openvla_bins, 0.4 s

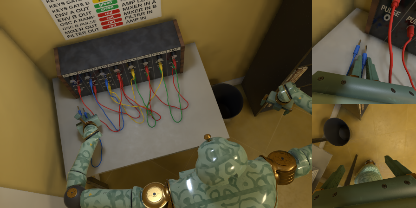R 602 20 1486, 6 36 93, 88 42 -22, 110. L -356 63 1491, -33 -39 86, 88 -47 13, 12. Base. Camera 2227, -6 -36 -93

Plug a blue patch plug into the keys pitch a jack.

128 128 128 128 128 128 255 139 128 66 128 128 129 1 128 128 128
